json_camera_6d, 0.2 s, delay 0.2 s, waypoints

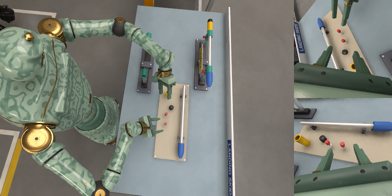R 69 153 970, 74 0 68, 25 93 -27, 57. L 99 -20 940, 7 82 57, -59 -43 68, 57. Base. Camera 1933, 0 -28 -96
{"right": {"position": [0.069, 0.153, 0.970], "rotation": [0.631, -0.366, -0.684, 0.249, 0.931, -0.269], "gripper": 0.057}, "left": {"position": [0.099, -0.020, 0.940], "rotation": [-0.803, 0.385, -0.456, -0.593, -0.429, 0.682], "gripper": 0.057}, "base": [0.000, 0.000, 0.000]}

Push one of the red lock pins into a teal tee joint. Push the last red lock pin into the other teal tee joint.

{"right": {"position": [0.068, 0.153, 0.969], "rotation": [0.632, -0.353, -0.690, 0.235, 0.936, -0.263], "gripper": 0.057}, "left": {"position": [0.109, 0.036, 0.955], "rotation": [-0.256, 0.558, -0.789, -0.960, -0.051, 0.275], "gripper": 0.057}, "base": [0.001, -0.001, 0.000]}
